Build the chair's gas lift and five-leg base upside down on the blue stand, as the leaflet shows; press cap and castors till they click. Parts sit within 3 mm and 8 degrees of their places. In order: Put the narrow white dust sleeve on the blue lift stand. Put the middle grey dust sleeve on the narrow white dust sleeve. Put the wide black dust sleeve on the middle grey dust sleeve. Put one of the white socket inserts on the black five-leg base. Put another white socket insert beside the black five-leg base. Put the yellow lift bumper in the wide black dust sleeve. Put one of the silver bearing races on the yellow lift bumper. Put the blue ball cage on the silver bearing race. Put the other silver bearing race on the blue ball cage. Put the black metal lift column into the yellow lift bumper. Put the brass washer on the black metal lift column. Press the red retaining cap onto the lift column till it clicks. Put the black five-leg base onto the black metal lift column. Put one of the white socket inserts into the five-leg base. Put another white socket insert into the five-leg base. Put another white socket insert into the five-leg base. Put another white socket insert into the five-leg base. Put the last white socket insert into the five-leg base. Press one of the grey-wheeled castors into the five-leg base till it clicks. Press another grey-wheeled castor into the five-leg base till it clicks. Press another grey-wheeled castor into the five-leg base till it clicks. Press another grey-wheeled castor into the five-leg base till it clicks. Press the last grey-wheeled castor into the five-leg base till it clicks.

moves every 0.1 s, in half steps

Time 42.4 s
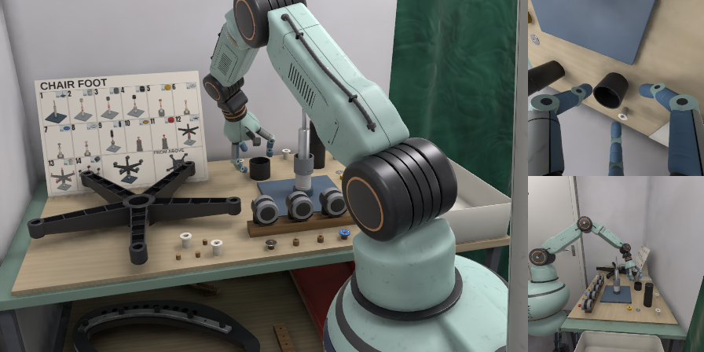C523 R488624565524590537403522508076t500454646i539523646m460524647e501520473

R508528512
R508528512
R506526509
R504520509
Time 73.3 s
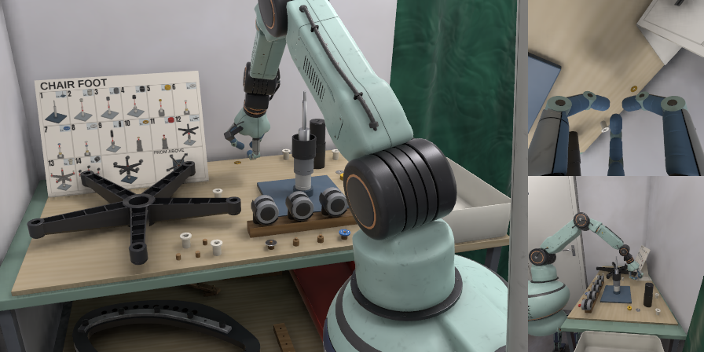C523 R485621573484589544469454583020t500482633i515509633m485509633e511516476

Rt500474514i524513515m476514515
Rt500457516i540523516m460523516
Rt500452509i547527508m453527508
Rt500464501i532519501m467519501
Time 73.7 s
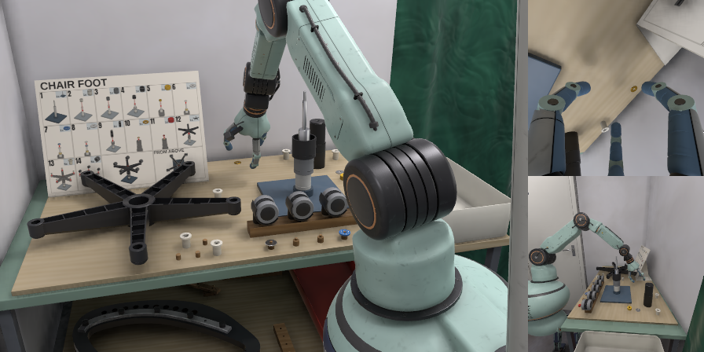C523 R485622573484589544469454583102t500442650i551530650m449530650e511516476

Rt500480497
Rt500490497i508505497m492504497
Rt500496499m496502498
Rt500496499
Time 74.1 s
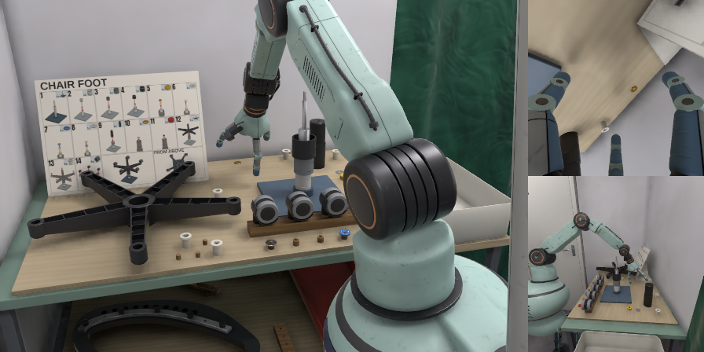C523 R485622573484589544469454583142t500421647i569540647m430540647e511516476

hold
Rt500498499i501500500
R500496502t500499500
R499488506
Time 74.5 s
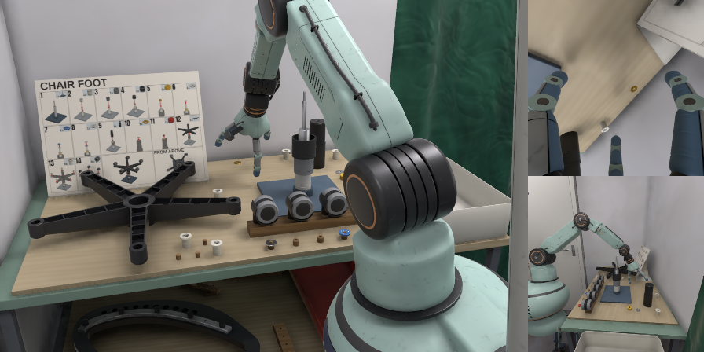C523 R485621573484589544469454583142t500418646i571541646m429541646e511516476

R495486515t500513500i489494500m511494500
R491494527t500512500
R487504536t500511500i490494500m510494500
R484508544502502502500t500507500i491495500m510494500
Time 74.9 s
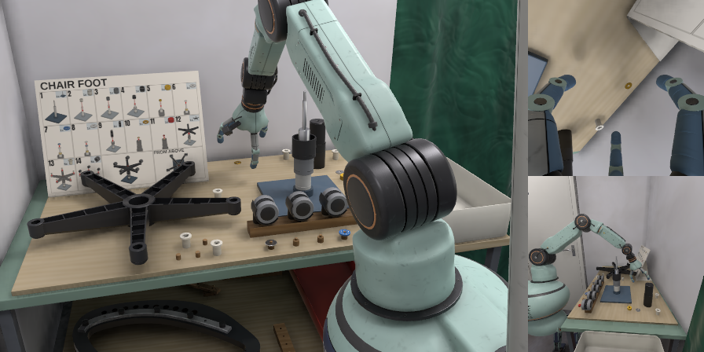C523 R483620579484589543469454583124t500430647i561535647m440535647e511520478

R483510548t500506500i490494500m510494500
R483510550t500505500i490494500m510494500
R483512548t500505500i490494500m510494500
R486512544t500507500i490494500m510494500
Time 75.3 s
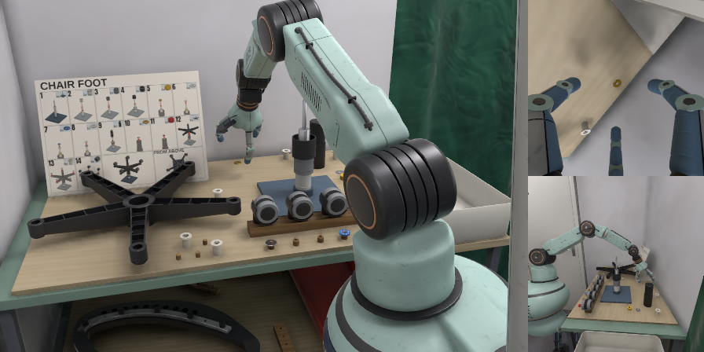C523 R479622589484588544470453583102t500437647i550529647m451528647e510530485

R487514536t500508500i490494500m510494500
R490514531t500509500i490494500m510494500
R492514523t500509500i490494500m510494500
R495516515t500509500i489494500m511494500
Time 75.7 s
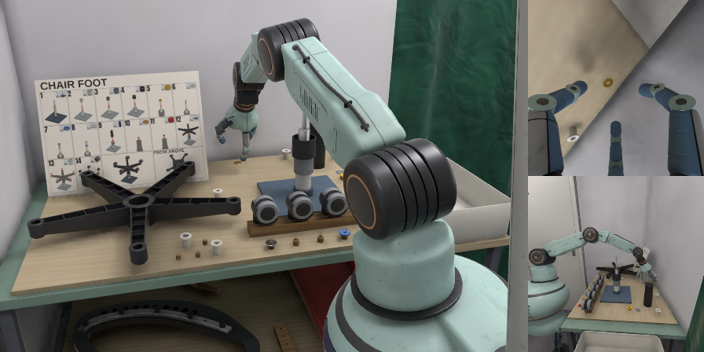C523 R477625596484588544470453583077t500447647i538522647m463521647e510540490

R496514509t500508500i489494500m511494500
Rt500511500i489494500m511494500
Rt500512500i489494500m511494500
Rt500512500i489494500m511494500
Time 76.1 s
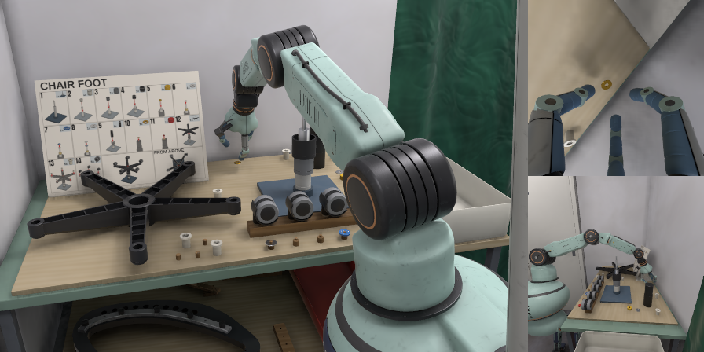C523 R476627597484588544470453583050t500460647i526515647m475514647e510542491

Rt500513500i490494500m507496500
R500500502t500513500i495497500m505497500
Rt500513500i496498500m503498500
R500500500t500503499i496498499m504498499
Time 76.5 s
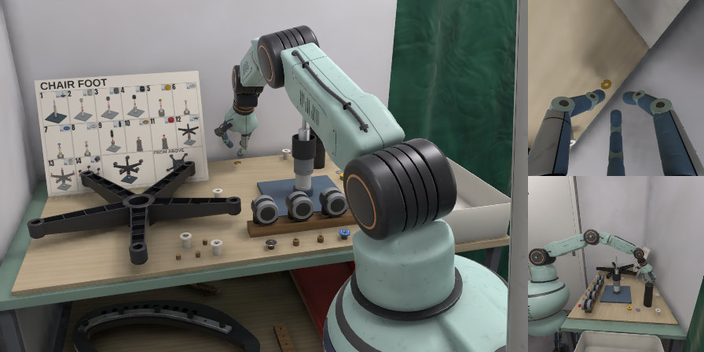C523 R476627597484588544470453583027t500475647i517510647m483510647e510542491

Rt500504498i492495497m508495497
Rt500502499i499499499m501499499
Rt500506499i497498498m504498498
Rt500508498i495497497m505497497
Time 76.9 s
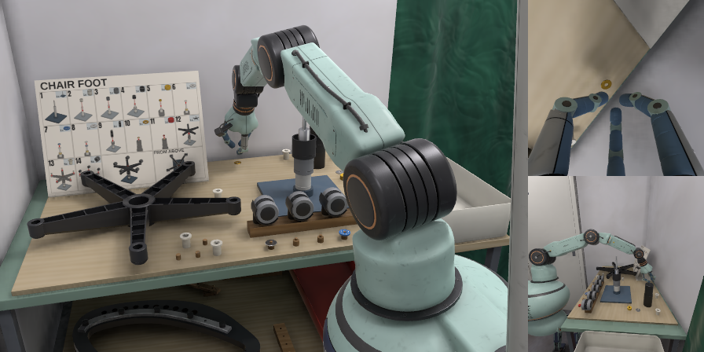C523 R476627597484588544470453583018t500480646i513507645m487507645e510542491

Rt500506498
Rt500498501i504502502m496502502
Rt500497502
Ri507504503
